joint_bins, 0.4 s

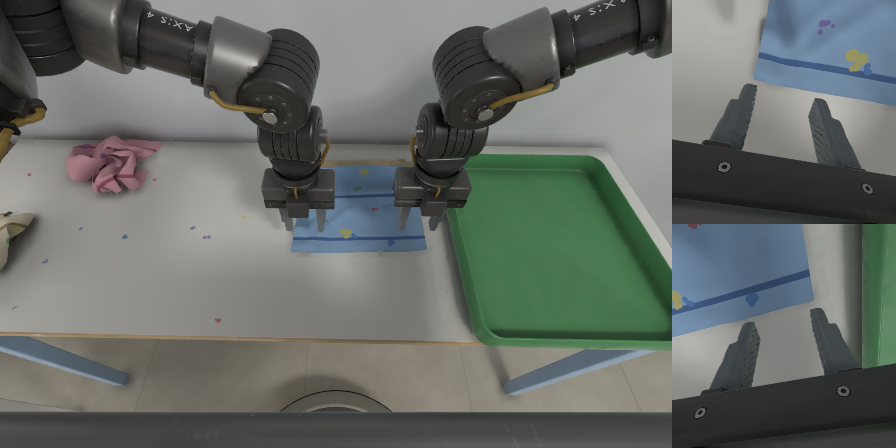R joints 112 17 -124 115 -57 8 5, 467 -149 82, 0 0 -100, -2 -100 0, 46. L joints 105 7 -113 106 -65 9 7, 465 57 81, 0 0 -100, -2 -100 0, 47. Torso joints 642. Base. Head 0 55. Camera 123 0 567, 57 0 -82, 0 -100 0

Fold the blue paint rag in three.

127 127 127 126 129 127 154 107 125 128 130 126 125 127 153 103 127 128 128 128 128 128
